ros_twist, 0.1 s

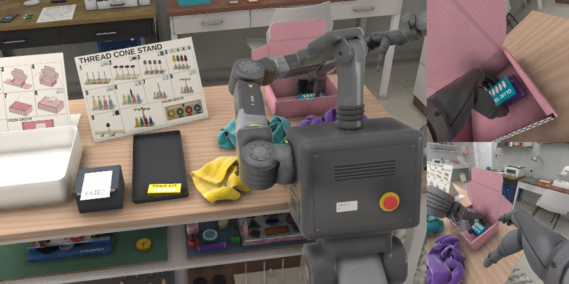R 610 -245 174, -15 57 -81, 89 43 14, 96, tips 15 -12 123, 21 104 125, 4 107 125, -13 107 122, -28 104 102. L 646 -75 27, -1 6 -100, -100 -2 1, 60, tips 16 -9 124, 21 -84 126, 4 -85 125, -13 -84 121, -27 -83 109. Base. Camera -812 390 856, 83 -5 -56, -10 -99 -5

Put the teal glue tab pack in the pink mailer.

right_twist: {linear: {x: 0.000, y: 0.000, z: 0.000}, angular: {x: 0.00, y: 0.00, z: 0.00}}
right_gripper: {position: 0.096}
right_thumb: {thumb_x: 0.000, thumb_y: 0.000, thumb_z: 0.000}
right_index: {index_x: 0.000, index_y: 0.000, index_z: 0.000}
right_middle: {middle_x: 0.000, middle_y: 0.000, middle_z: 0.000}
right_ring: {ring_x: 0.000, ring_y: 0.000, ring_z: 0.000}
right_little: {little_x: 0.000, little_y: 0.000, little_z: 0.000}
left_twist: {linear: {x: 0.001, y: 0.001, z: 0.012}, angular: {x: 0.00, y: 0.00, z: 0.00}}
left_gripper: {position: 0.060}
left_thumb: {thumb_x: 0.000, thumb_y: 0.000, thumb_z: 0.000}
left_index: {index_x: 0.000, index_y: 0.000, index_z: 0.000}
left_middle: {middle_x: 0.000, middle_y: 0.000, middle_z: 0.000}
left_ring: {ring_x: 0.000, ring_y: 0.000, ring_z: 0.000}
left_little: {little_x: 0.000, little_y: 0.000, little_z: 0.000}
cmd_vel: {linear: {x: 0.000, y: 0.000}, angular: {z: 0.00}}
